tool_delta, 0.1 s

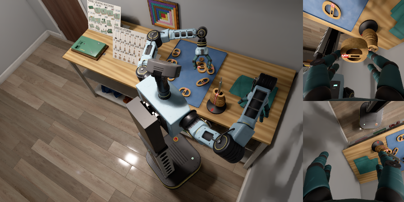R 337 1013 513, 0 100 0, -59 0 80, 112, tips 19 -66 131, 19 66 131, -19 66 131, -19 -66 131. L 147 1188 943, -4 82 -57, 100 0 -7, 54, tips 18 37 131, 19 -34 132, -19 -44 131, -19 45 131. Base. Camera 1504, -14 85 51, 99 16 0

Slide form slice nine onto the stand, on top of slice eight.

R500500500500500500500i500500500m500500500 L435531471475499465485t500487498i500519497m500500500r500500500 B500500500
